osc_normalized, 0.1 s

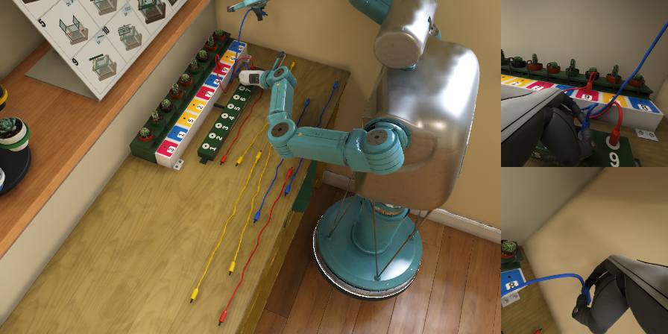R 635 -265 1032, -13 -22 -97, 35 -92 17, 2, tips 18 34 106, 19 57 107, 7 45 62. L 637 -140 844, 39 -62 -67, -86 -50 -4, 2, tips 18 -34 106, 19 -57 108, 6 -45 63. Base. Camera 114 1022 2035, 23 -53 -81, -92 -40 0

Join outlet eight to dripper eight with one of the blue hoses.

[0.000, 0.000, 0.000, 0.000, 0.000, 0.000, 1.00, 0.000, 0.000, 0.000, 0.000, 0.000, 0.000, 0.000, 0.000, 0.000, 0.000, 0.001, -0.010, 0.000, 0.000, 0.000, 1.00, 0.000, 0.000, 0.000, 0.000, 0.000, 0.000, 0.000, 0.000, 0.000, 0.000, 0.000, 0.000]
